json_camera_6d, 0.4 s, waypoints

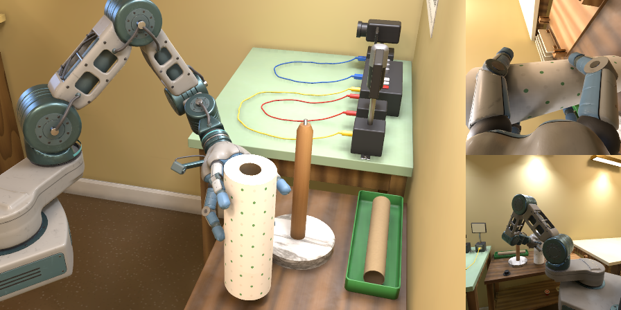R 29 106 1042, 36 74 -57, 56 32 76, 137, tips 0 -84 161, 73 0 159, 0 73 159, -83 0 162. Base. Camera 1592, 0 -86 -51
{"arm": {"position": [0.029, 0.106, 1.042], "rotation": [-0.746, 0.594, 0.301, 0.561, 0.317, 0.764], "gripper": 0.137, "thumb": [0.000, -0.084, 0.161], "index": [0.073, 0.000, 0.159], "middle": [0.000, 0.073, 0.159], "ring": [-0.083, 0.000, 0.162]}, "base": [0.000, 0.000, 0.000]}

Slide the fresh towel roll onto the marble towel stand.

{"arm": {"position": [0.050, 0.020, 1.020], "rotation": [-0.765, 0.610, 0.207, 0.444, 0.266, 0.856], "gripper": 0.122, "thumb": [0.001, -0.082, 0.162], "index": [0.056, 0.001, 0.160], "middle": [0.004, 0.058, 0.159], "ring": [-0.078, 0.001, 0.162]}, "base": [0.000, 0.000, 0.000]}
